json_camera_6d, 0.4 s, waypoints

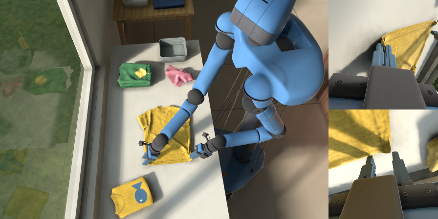R -117 310 1792, -47 62 63, 7 74 -67, 36. L 171 285 1791, -63 46 62, -77 -40 -49, 4. Base. Camera 1676, -5 -56 -83
{"right": {"position": [-0.117, 0.310, 1.792], "rotation": [0.883, 0.270, 0.384, 0.066, 0.738, -0.671], "gripper": 0.036}, "left": {"position": [0.171, 0.285, 1.791], "rotation": [-0.024, 0.791, -0.611, -0.773, -0.402, -0.491], "gripper": 0.004}, "base": [0.000, 0.000, 0.000]}

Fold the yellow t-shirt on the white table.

{"right": {"position": [-0.119, 0.331, 1.778], "rotation": [0.883, 0.270, 0.385, 0.067, 0.738, -0.671], "gripper": 0.036}, "left": {"position": [0.171, 0.286, 1.791], "rotation": [-0.024, 0.791, -0.612, -0.774, -0.402, -0.490], "gripper": 0.006}, "base": [0.000, 0.000, 0.000]}
